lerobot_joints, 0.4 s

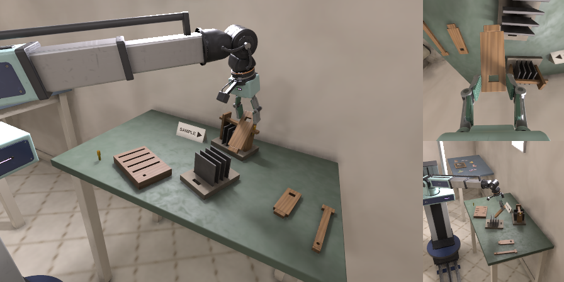R joints -44 100 147 147 5 -80 151, 627 581 1093, 18 29 -94, -95 30 -9, 49. Torso joints 688. Base. Camera 770 -74 1370, -32 81 -50, 91 41 9
{"j1.pos": -44.0, "j2.pos": 99.8, "j3.pos": 147.1, "j4.pos": 147.1, "j5.pos": 4.5, "j6.pos": -80.4, "j7.pos": 150.7, "grip.pos": 51, "t1.pos": 688.3, "forward.pos": 0.0, "left.pos": 0.0, "turn_left.pos": 0.0}

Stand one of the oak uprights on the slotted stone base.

{"j1.pos": -42.7, "j2.pos": 97.8, "j3.pos": 102.5, "j4.pos": 102.5, "j5.pos": 16.5, "j6.pos": -60.7, "j7.pos": 149.1, "grip.pos": 41, "t1.pos": 688.3, "forward.pos": 0.0, "left.pos": 0.0, "turn_left.pos": 0.0}
